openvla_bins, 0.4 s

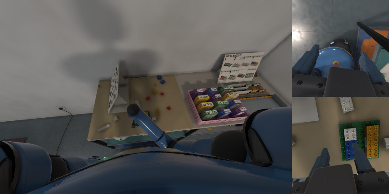R -85 148 783, -4 32 95, 98 -16 10, 54. L -459 615 889, 0 55 84, 6 -84 54, 94. Base. Camera 1681, 0 -55 -84

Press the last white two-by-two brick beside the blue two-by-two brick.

53 129 127 130 107 98 148 128 128 128 128 128 128 255 128 128 128
